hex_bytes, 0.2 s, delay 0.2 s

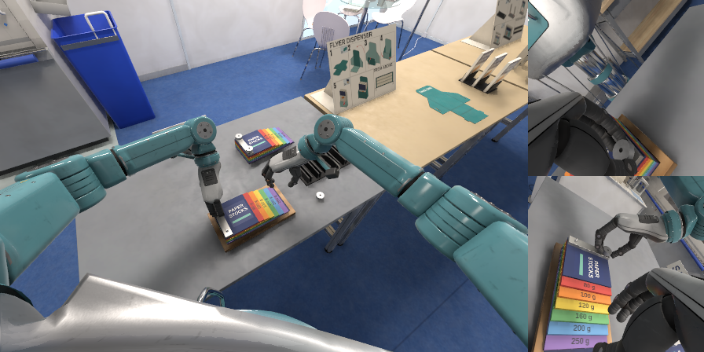R 51 519 372, 0 100 0, -100 0 9, 39, tips 15 20 124, 21 74 126, 4 74 125. L -142 557 317, 1 100 0, -32 0 95, 23, tips 16 -28 124, 21 -67 125, 4 -65 124. Base. Camera 637, 0 79 61, 100 0 0

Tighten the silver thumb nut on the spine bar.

8008008008008008009668008008008008008008008008008028068037EF80E273B5180280D800800800800800800800800800800
